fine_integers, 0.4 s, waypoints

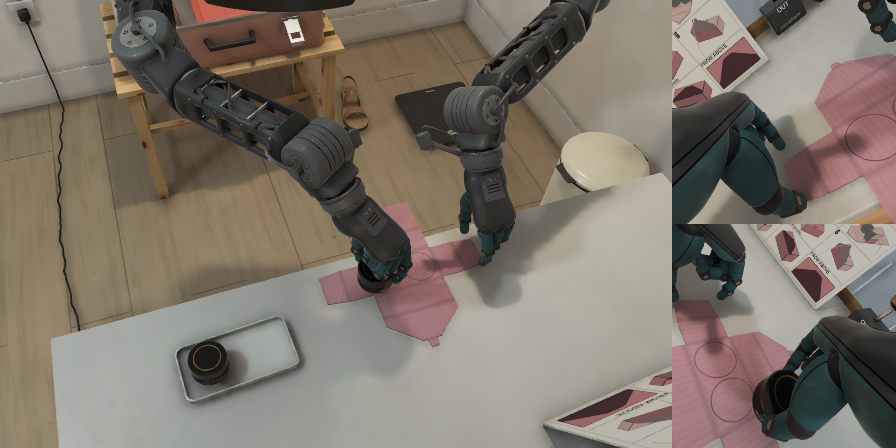R 643 177 911, 1 0 -100, 59 81 1, 33, tips 15 13 124, 14 77 125, 6 45 63, -10 42 56. L 571 338 872, 1 0 -100, -95 -32 -1, 34, tips 15 -13 125, 15 -81 125, 6 -43 74, -10 -40 66. Base. Camera 1182 97 1723, -61 1 -80, 0 100 1
64272,17674,91053,9710,29800,75,3251,1473,1342,12433,1428,7682,12534,616,4504,6286,-1023,4231,5631,57092,33785,87236,-25494,18287,-100,3376,1492,-1318,12452,1492,-8078,12529,634,-4309,7416,-1011,-3998,6599,0,0,0

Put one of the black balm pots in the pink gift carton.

60124,24512,90151,6404,30651,44,1709,1524,2952,12229,1622,6196,12302,655,4455,6312,-1021,4234,5623,57116,33804,87301,-25484,18322,-89,3433,1482,-1280,12445,1501,-8113,12524,635,-4282,7343,-1006,-4007,6577,-8,25,-3
